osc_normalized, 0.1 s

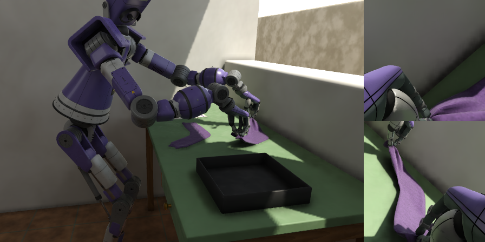R 605 -129 862, 8 5 -100, 84 53 10, 0, tips 15 44 122, 22 57 125, 4 54 124, -12 51 122. L 708 169 860, 0 0 -100, -99 -15 0, 0, tips 15 -38 123, 17 -53 124, 7 -45 63, -10 -43 56. Base. Camera 461 -1277 1230, -8 96 -27, 100 8 1

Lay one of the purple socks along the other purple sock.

[-0.098, 0.042, 0.088, -0.011, 0.011, 0.063, 1.00, 0.000, 0.000, 0.000, 0.000, 0.000, 0.000, 0.000, 0.000, 0.000, 0.000, 0.000, 0.000, -0.122, 0.030, 0.060, 0.002, -0.007, 0.042, 1.00, 0.000, 0.000, 0.000, 0.000, 0.000, 0.000, 0.000, 0.000, 0.000, 0.000, 0.000, 0.000, 0.000, 0.000, 0.000]
